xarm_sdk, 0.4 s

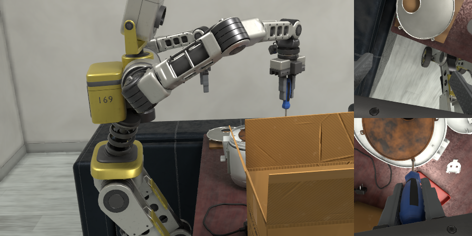R 501 -90 325, -3 0 -100, 84 54 -3, 24. L 287 390 241, 0 0 -100, 0 -100 0, 110. Base. Camera 97 -1621 817, 3 94 -33, 100 -6 -7
right.set_servo_cartesian([501.1, -90.4, 325.1, -178.2, -0.9, 122.7])
right.set_gripper_position(185)
left.set_servo_cartesian([287.4, 390.5, 241.0, -180.0, 0.0, 0.1])
left.set_gripper_position(850)
base.move(0.0, 0.0, 0.0)

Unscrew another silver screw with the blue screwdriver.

right.set_servo_cartesian([501.4, -89.8, 323.3, -178.2, 0.2, 83.6])
right.set_gripper_position(0)
left.set_servo_cartesian([287.4, 390.6, 240.9, -180.0, 0.0, 0.1])
